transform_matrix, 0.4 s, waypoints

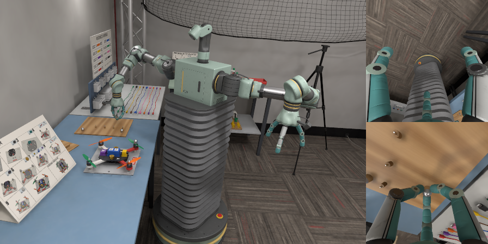R 208 -547 51, 0 0 -100, -77 -64 0, 15, tips 0 -16 146, 14 8 146, -13 7 147. L 204 578 305, 0 0 -100, 99 15 0, 142, tips 0 82 147, 71 -41 147, -71 -41 147. Base. Camera 1245 873 810, -71 -57 -41, -65 76 6
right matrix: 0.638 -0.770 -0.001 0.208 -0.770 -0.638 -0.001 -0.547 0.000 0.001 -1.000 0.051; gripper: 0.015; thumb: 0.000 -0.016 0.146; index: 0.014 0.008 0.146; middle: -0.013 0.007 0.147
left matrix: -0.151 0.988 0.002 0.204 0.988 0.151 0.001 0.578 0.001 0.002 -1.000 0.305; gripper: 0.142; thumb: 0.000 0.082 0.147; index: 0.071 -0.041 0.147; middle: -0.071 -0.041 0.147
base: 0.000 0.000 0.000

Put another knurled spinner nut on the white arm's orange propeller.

right matrix: 0.970 -0.243 -0.002 0.294 -0.243 -0.970 -0.001 -0.478 -0.002 0.002 -1.000 0.087; gripper: 0.000; thumb: 0.000 -0.010 0.144; index: 0.007 0.005 0.143; middle: -0.005 0.002 0.142
left matrix: -0.151 0.988 0.001 0.205 0.988 0.151 0.000 0.578 0.000 0.001 -1.000 0.304
